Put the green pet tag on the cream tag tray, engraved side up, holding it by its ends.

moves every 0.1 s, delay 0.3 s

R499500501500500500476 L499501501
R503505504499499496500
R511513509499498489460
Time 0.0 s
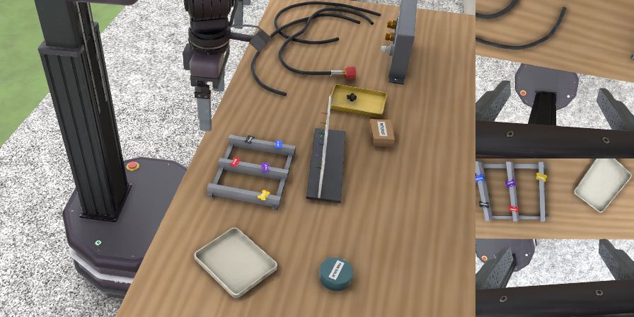C542 R487658459500600500483500401110e415569474 L501669568500600500483500401110e480554630

R520523516498497480460
R529531523497497473460e467539483
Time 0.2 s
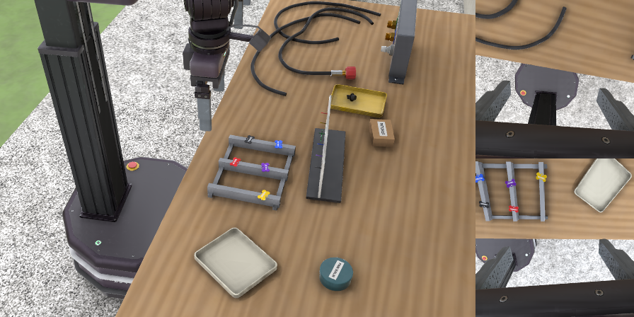C542 R487658459501600500484500401110e415569474 L501669568500600500483500401110e480554630

R536534530497496470460e475536487
R538533533497497470460e487528491
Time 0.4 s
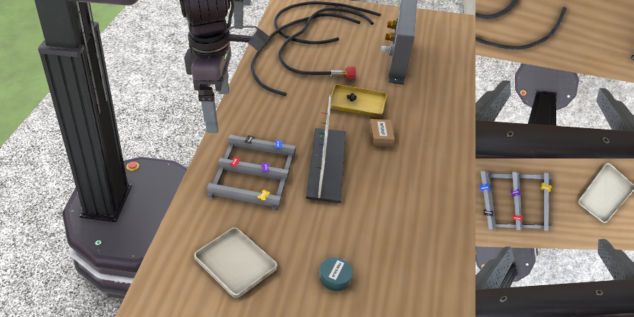C542 R490662461512599499485501401100e412573472 L501669568500600500483500401110e480554630

R537532534498498473474
R535531534498499476500
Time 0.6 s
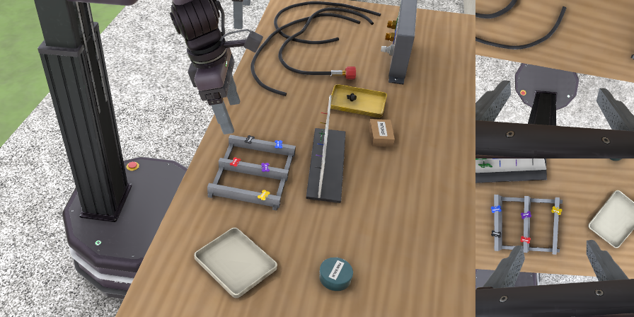C542 R498669467533594497488501401072e404581468 L501669568500600500483500401110e480554630

R534530534498501479500
R533530535498502483500
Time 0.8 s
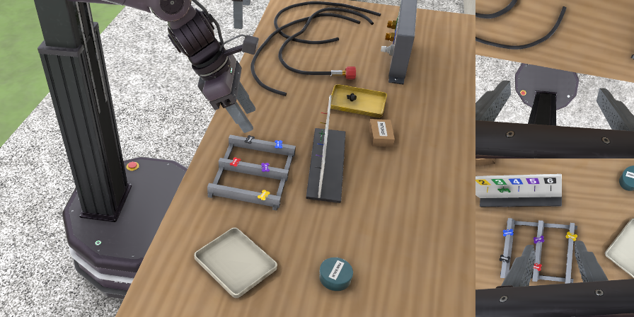C542 R506676474553585497491502400043e401588466 L501669568500600500483500401110e480554630

R533530534498503485500
R533530533498505487500
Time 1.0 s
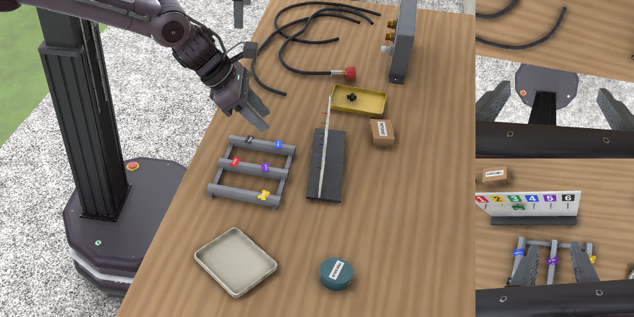C542 R514683482566575496492502400038e403596463 L501669568500600500483500401110e480554630

R531528528497505488500 L499500502
R527525520497504487500
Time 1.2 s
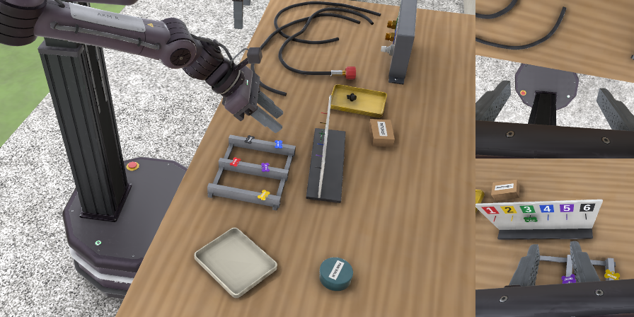C542 R522690489575566494490502401038e408608460 L501669568500600500483500401110e480554630

R519520511497503487500
R512514504497502489500
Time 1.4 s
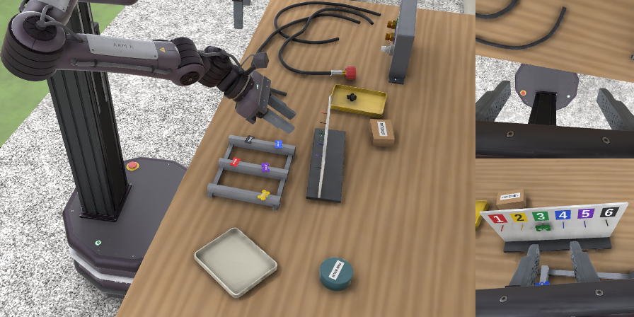C542 R530696496580559490486502401038e412625460 L501669568500600500483500401110e480554630

R506508500497501492500
hold
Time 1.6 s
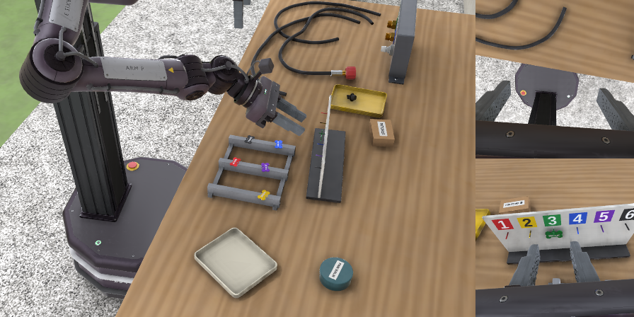C542 R536701500585551487484501401038e416640463 L501669569500600500483500401110e480554630

hold
L499501501
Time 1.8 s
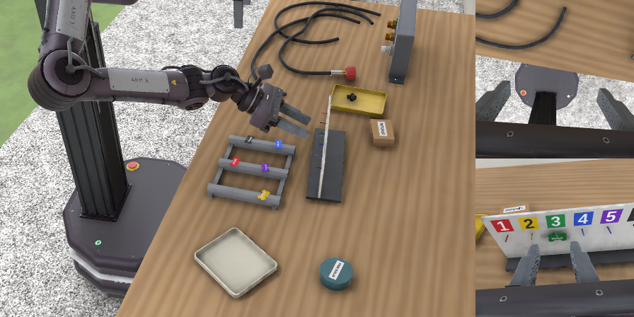C542 R538703500589544485483501402038e417647466 L501669569500600500483500401110e480554630

hold
hold
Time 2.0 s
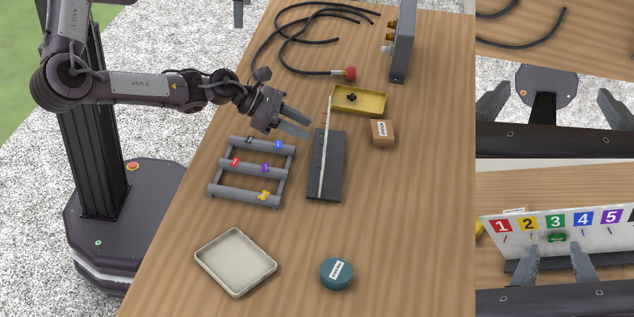C542 R538703500589542484482500402038e417649467 L501669568500600500483500401110e480554630

hold
R499501502
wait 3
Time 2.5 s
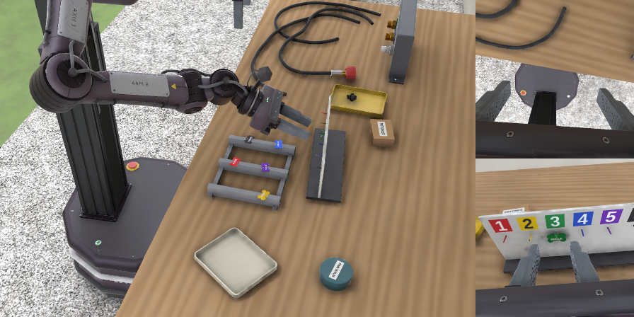C542 R538703500589542484482500402038e417649467 L501669568500600500483500401110e480554630

R503502498
R508504496500499500500
R512505496
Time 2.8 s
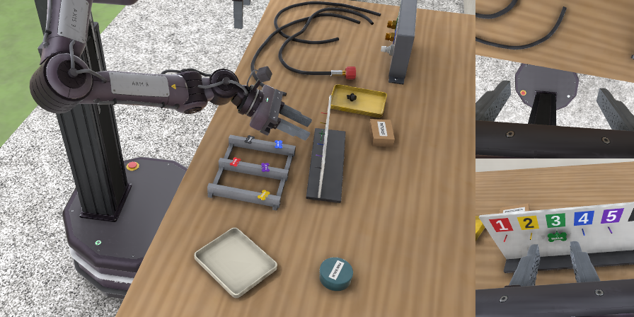C542 R538703500589542484482500402038e417649467 L501669568500600500483500401110e480554630

R512506497
R510506499
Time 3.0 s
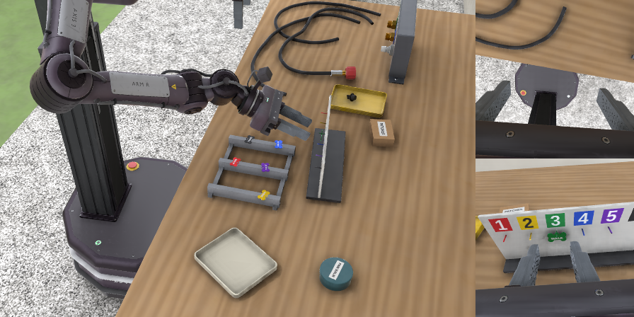C542 R539704500589542484482500402038e417649467 L501669568500600500483500401110e480554630

R507504500
R505502500
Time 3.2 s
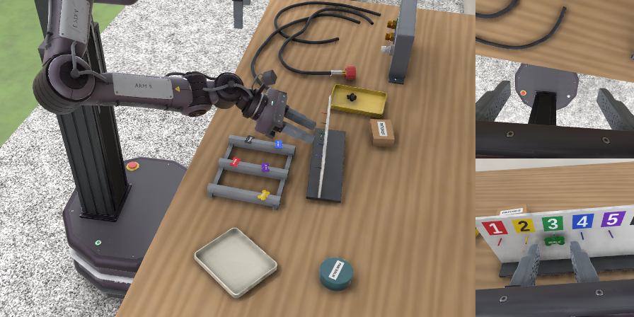C542 R542705498589542485483500401038e418650468 L501669568500600500483500401110e480554630

R503502500
hold
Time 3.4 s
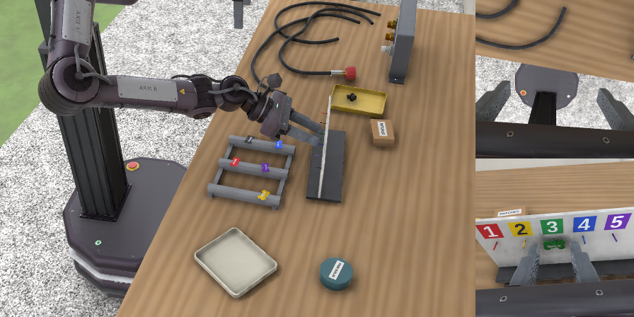C542 R544706498589542485483500401038e420652469 L501669568500600500483500401110e480554630

hold
hold
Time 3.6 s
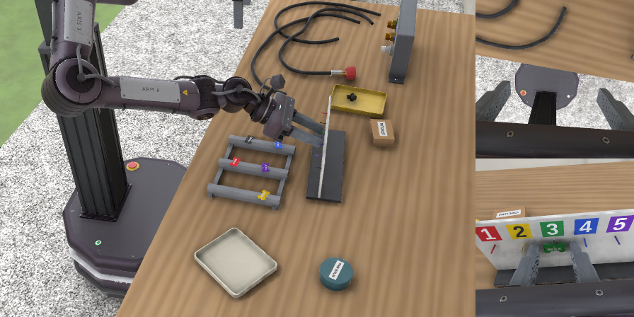C542 R546707498589542485483500401038e421653470 L501669568500600500483500401110e480554630

R499500502500500500496
hold
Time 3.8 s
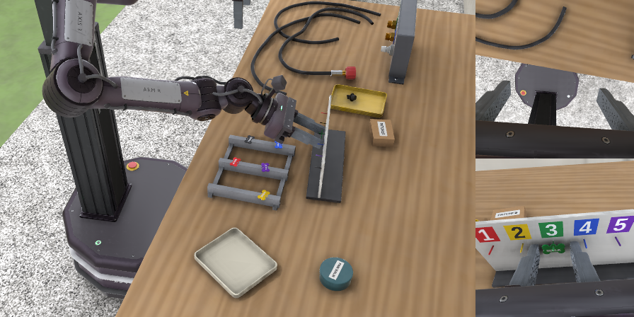C542 R546707497589542485483500401038e421653470 L501669568500600500483500401110e480554630

R499500501
hold
R499500501500500500496
hold
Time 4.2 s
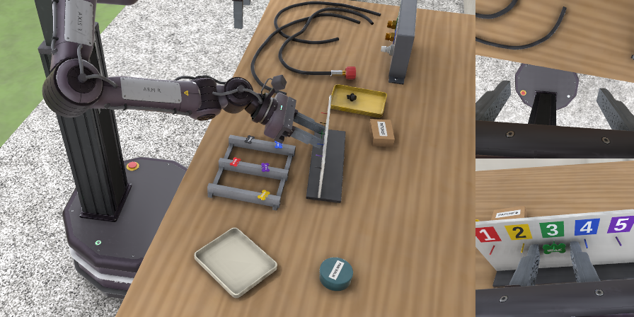C542 R546707498589542485483500401035e421653470 L501669568500600500483500401110e480554630

R499500501500500500496
hold
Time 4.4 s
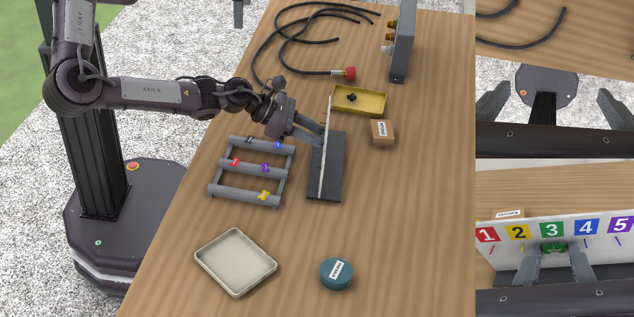C542 R546707498589542485483500401031e421653470 L501669568500600500483500401110e480554630

R500500501500500500496
hold
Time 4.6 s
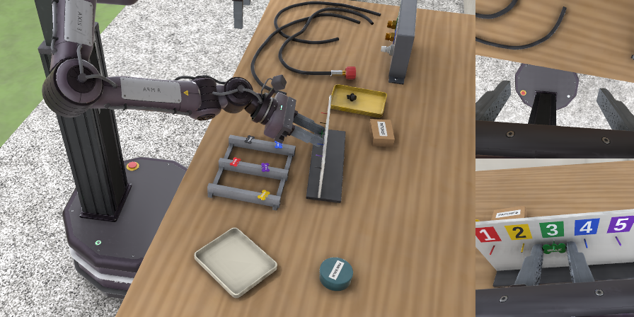C542 R546707498589542485483500401028e421653470 L501669568500600500483500401110e480554630

hold
hold
R497500501
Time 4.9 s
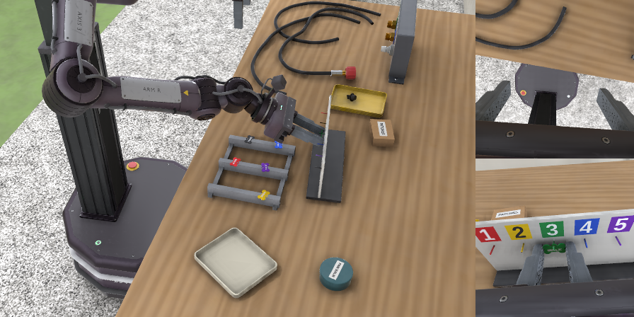C542 R546707498589542485483500401028e421653470 L501669568500600500483500401110e480554630

R495499502
R492499502
R488499502500500501500
